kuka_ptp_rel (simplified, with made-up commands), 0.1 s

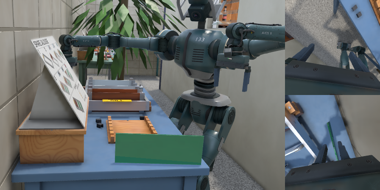R joints 91 54 -92 51 -89 89 -45, 548 -504 135, 1 0 -100, 67 -74 0, 34. L joints -13 105 24 122 108 -91 37, 338 362 224, 0 1 -100, 0 -100 -1, 110. Torso joints 364. Base. Camera 1347 874 417, -70 -68 -22, -71 71 5

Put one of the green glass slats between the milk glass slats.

R: PTP_REL {A1 -0.59, A2 2.61, A3 0.01, A4 2.18, A5 -0.04, A6 -0.62, A7 -0.43}
